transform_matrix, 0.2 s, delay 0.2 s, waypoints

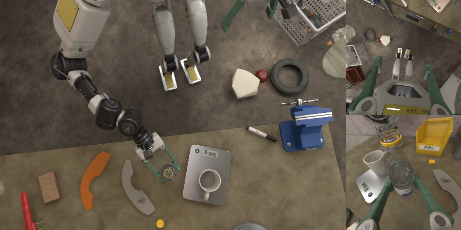R 706 -288 86, 81 30 -50, 34 -94 0, 54. L 350 61 401, 0 0 -100, 0 -100 0, 124. Camera 676 -266 1045, -18 6 -98, 30 96 0
right matrix: 0.469 0.344 0.813 0.706 0.171 -0.939 0.298 -0.288 0.866 -0.001 -0.499 0.086; gripper: 0.054
left matrix: 1.000 0.000 0.000 0.350 0.000 -1.000 0.000 0.061 0.000 0.000 -1.000 0.401; gripper: 0.124

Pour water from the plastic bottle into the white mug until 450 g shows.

right matrix: 0.468 0.344 0.814 0.706 0.172 -0.939 0.297 -0.288 0.867 0.001 -0.499 0.106; gripper: 0.052
